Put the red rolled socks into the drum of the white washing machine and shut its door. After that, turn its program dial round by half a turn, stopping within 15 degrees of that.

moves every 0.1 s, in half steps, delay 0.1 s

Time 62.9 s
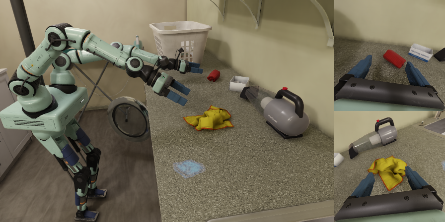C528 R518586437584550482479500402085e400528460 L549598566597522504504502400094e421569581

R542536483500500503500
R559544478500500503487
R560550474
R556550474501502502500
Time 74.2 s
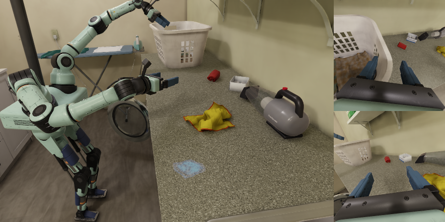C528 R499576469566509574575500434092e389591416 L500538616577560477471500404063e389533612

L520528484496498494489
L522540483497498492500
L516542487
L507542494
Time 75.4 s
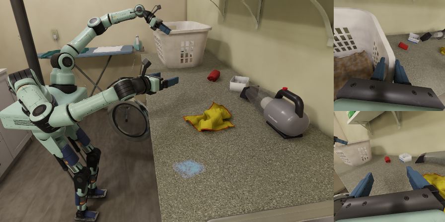C528 R499576469566509574575500434092e389591416 L504550614580556479474501404026e385535617

hold
L502500496497504501500
hold
hold
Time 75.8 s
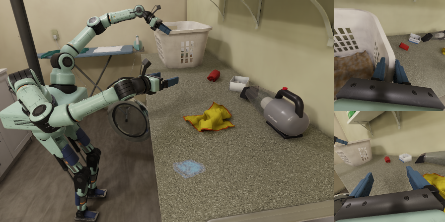C528 R499576469566509574575500434092e389591416 L504550614580556480474502403025e385534617

hold
L497500497
hold
hold
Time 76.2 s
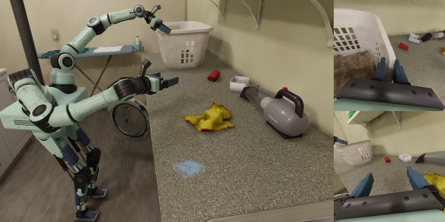C528 R499576469566509574575500434092e389591416 L504549613580556479474502403024e385534617

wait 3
L500500494
L503500488
L504500484
L505500483
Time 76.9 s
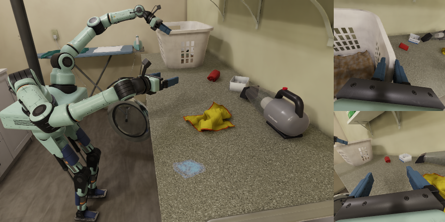C528 R499576469566509574575500434092e389591416 L505549613580556480474502403024e385534617

L505500483
L505500483
L505500483
L505500483
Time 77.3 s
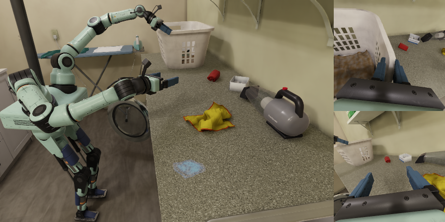C528 R499576469566509574575500434092e389591416 L506549610580556479474502403024e386534616

L504500484
L504500486
L502500490
hold
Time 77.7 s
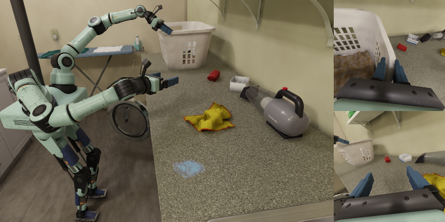C528 R499576469566509574575500434092e389591416 L507549608580556479474501404024e387534615

hold
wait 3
L508500486
L518500473
L528500458
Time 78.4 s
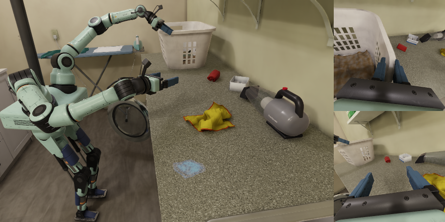C528 R499576469566509574575500434092e389591416 L508549607580556480474502403024e388534614

L532500448
L536500445
L536500444
L536500444
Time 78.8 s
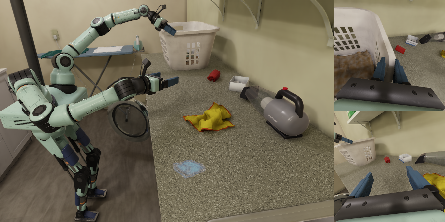C528 R499576469566509574575500434092e389591416 L514550599580557481475502403024e395535608

L536500444
L534500443
L533500442
L529500445
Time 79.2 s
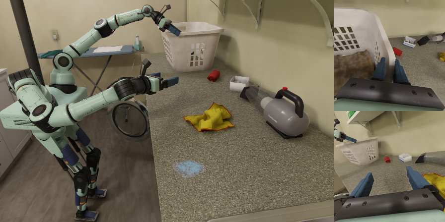C528 R499576469566509574575500434092e389591416 L520549590580557480475501403025e402537601

L527500446
L524500447
L521500448
L519500449
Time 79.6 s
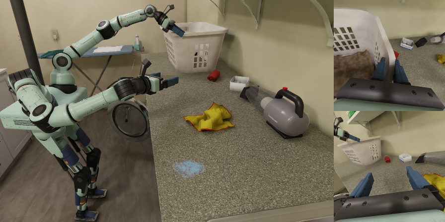C528 R499576469566509574575500434092e389591416 L524549582580557480475502403025e405539595

L517500449
L515502448
L513502447
L513502447
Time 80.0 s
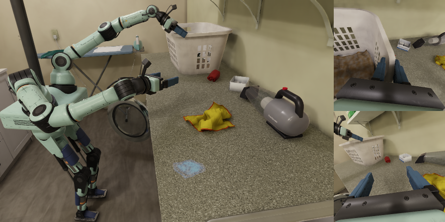C528 R499576469566509574575500434092e389591416 L528549573580557480475502403024e410540587

L513502447
L514502450
L512502455
L506502470
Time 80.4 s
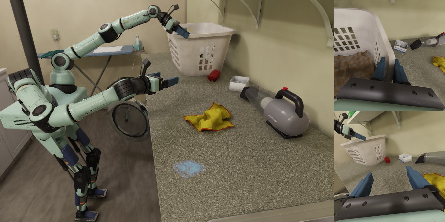C528 R499576469566509574575500434092e389591416 L530549565580557480475502403024e413542579

L502502486496504500500
L498502495
hold
hold
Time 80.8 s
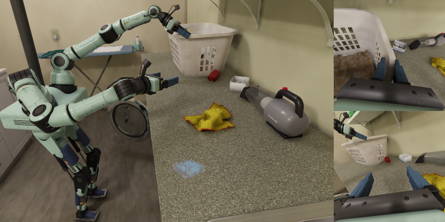C528 R499576469566509574575500434092e389591416 L531549563580556480475501403024e413542578

hold
L498504488
L498504478
L500504468497506501500
L503504462497508501500
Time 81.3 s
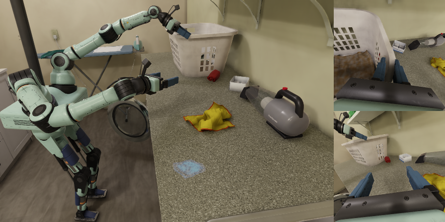C528 R499576469566509574575500434092e389591416 L531549561580556479474501403024e413542578

L505504463
L504504465497508501500
L504504465
L501504466497506501500
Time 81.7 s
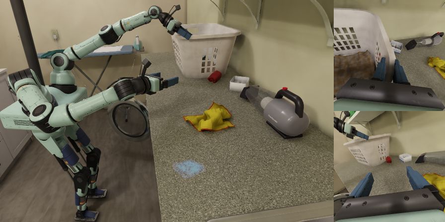C528 R499576469566509574575500434092e389591416 L532549555580556477472502404023e415543572

L499504465497506501500
L498504469497506501500
L498504478
hold
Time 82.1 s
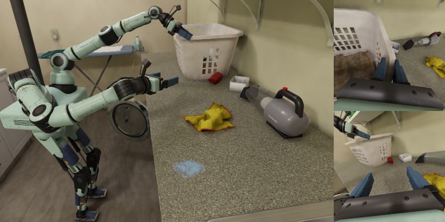C528 R499576469566509574575500434092e389591416 L532549550580555476470502405023e415544569

L500504496497504503500
Le502502501
Le500500506
Le498496516
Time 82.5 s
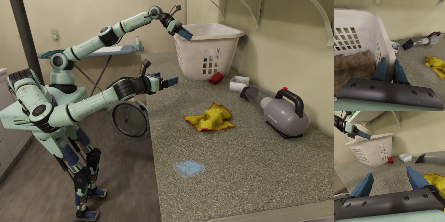C528 R499576469566509574575500434092e389591416 L532549549580556476470502405023e416544568

Le498502506
Le498504504
Le499504502
Le499502502
